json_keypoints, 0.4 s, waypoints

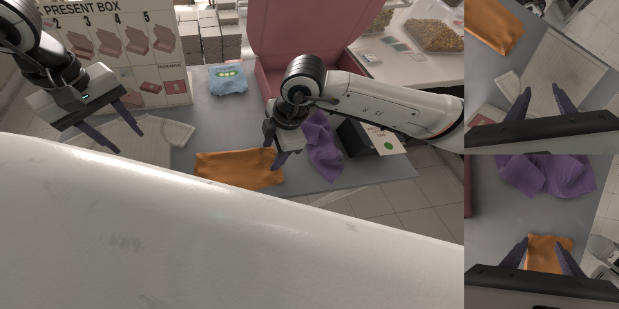R 388 -36 820, 0 -1 -100, -91 -42 0, 71. L 285 334 912, 0 0 -100, -89 45 0, 56. Base. Head 15 62. Camera 132 17 1265, 45 12 -88, 26 -97 0
{"right": {"points": [388.2, -35.2, 940.4, 429.1, -17.1, 820.2, 346.7, -54.8, 820.6]}, "left": {"points": [285.2, 333.3, 1031.9, 251.2, 350.8, 912.0, 319.2, 316.4, 911.9]}, "base": [0.0, 0.0, 0.000], "head": [0.263, 1.084]}

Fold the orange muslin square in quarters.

{"right": {"points": [385.8, -38.3, 956.2, 412.1, -21.1, 836.1, 358.8, -55.7, 836.3]}, "left": {"points": [285.2, 333.3, 1032.0, 251.2, 350.8, 912.1, 319.3, 316.4, 912.0]}, "base": [-0.1, 0.0, 0.000]}
